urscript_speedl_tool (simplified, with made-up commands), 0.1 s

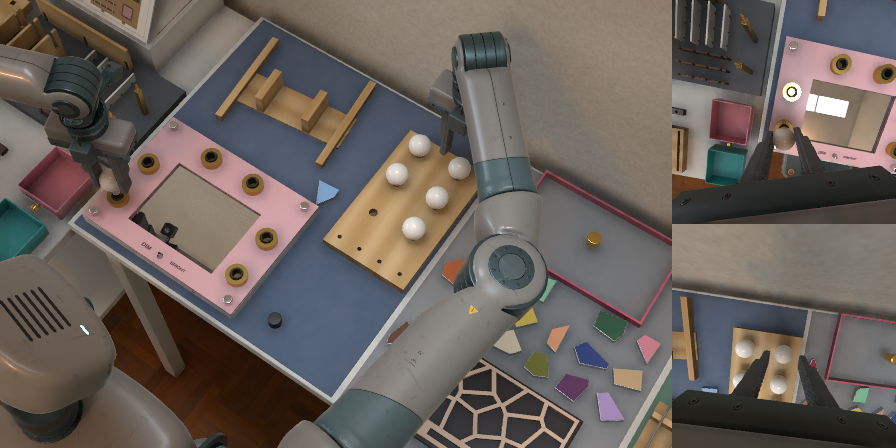R 188 1355 848, 0 100 0, 82 0 -58, 52. L -391 1361 808, -1 100 0, 96 1 -27, 37. Base. Camera 2226, -1 88 47, 100 2 0

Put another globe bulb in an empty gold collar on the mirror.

right: speedl(in_tool([-0.002, -0.001, 0.100, 0.00, 0.00, 0.00]), a=5)
right: rq_move(151)
left: speedl(in_tool([0.000, 0.000, 0.000, 0.00, 0.00, 0.00]), a=5)
left: rq_move(189)
set_base([0.000, 0.000, 0.00])
